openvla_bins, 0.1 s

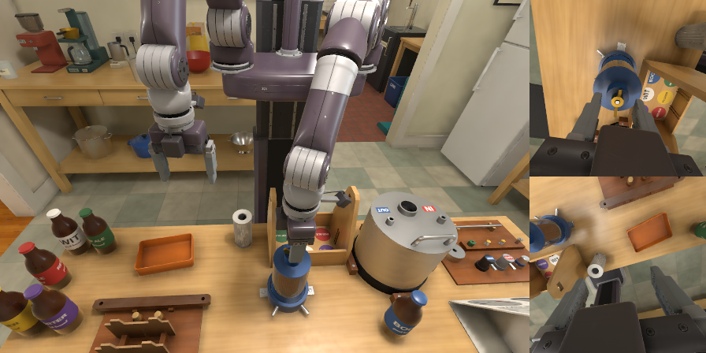R -166 -3 539, -2 76 64, -100 -5 4, 94. L 66 156 554, -2 76 65, -4 -65 76, 47. Base. Camera 695, 2 -77 -64

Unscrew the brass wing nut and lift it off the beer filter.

128 128 128 128 128 128 255 128 130 130 128 128 129 128 128 128 128
